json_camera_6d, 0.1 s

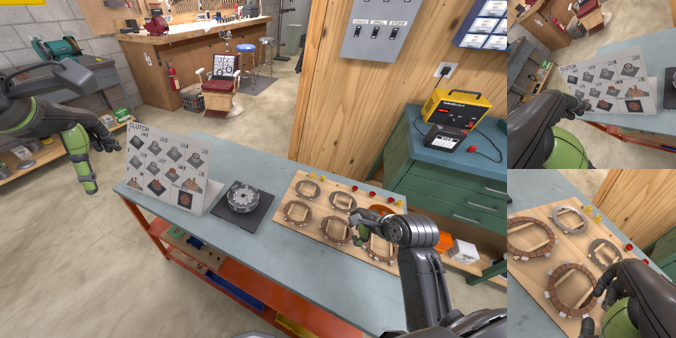R 311 204 603, -11 74 66, 18 -63 75, 17, tips 17 25 106, 17 69 107, 6 43 74, -10 40 66, -21 39 60. L -278 -9 352, 1 74 67, 22 65 -72, 96, tips 15 12 123, 21 -106 124, 4 -106 125, -13 -107 122, -28 -104 102. Base. Camera 657, 0 -74 -67
{"right": {"position": [0.311, 0.204, 0.603], "rotation": [-0.976, -0.206, 0.063, 0.183, -0.635, 0.751], "gripper": 0.017, "thumb": [0.017, 0.025, 0.106], "index": [0.017, 0.069, 0.107], "middle": [0.006, 0.043, 0.074], "ring": [-0.010, 0.040, 0.066], "little": [-0.021, 0.039, 0.060]}, "left": {"position": [-0.278, -0.009, 0.352], "rotation": [0.975, -0.153, 0.162, 0.223, 0.653, -0.723], "gripper": 0.096, "thumb": [0.015, 0.012, 0.123], "index": [0.021, -0.106, 0.124], "middle": [0.004, -0.106, 0.125], "ring": [-0.013, -0.107, 0.122], "little": [-0.028, -0.104, 0.102]}, "base": [0.000, 0.000, 0.000]}

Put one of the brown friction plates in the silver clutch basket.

{"right": {"position": [0.309, 0.212, 0.612], "rotation": [-0.976, -0.207, 0.063, 0.183, -0.635, 0.751], "gripper": 0.017, "thumb": [0.017, 0.025, 0.106], "index": [0.017, 0.069, 0.107], "middle": [0.006, 0.043, 0.075], "ring": [-0.010, 0.040, 0.065], "little": [-0.021, 0.039, 0.060]}, "left": {"position": [-0.278, -0.009, 0.352], "rotation": [0.975, -0.153, 0.162, 0.223, 0.654, -0.723], "gripper": 0.096, "thumb": [0.015, 0.012, 0.123], "index": [0.021, -0.106, 0.124], "middle": [0.004, -0.106, 0.125], "ring": [-0.013, -0.107, 0.122], "little": [-0.028, -0.104, 0.102]}, "base": [0.000, 0.000, 0.000]}
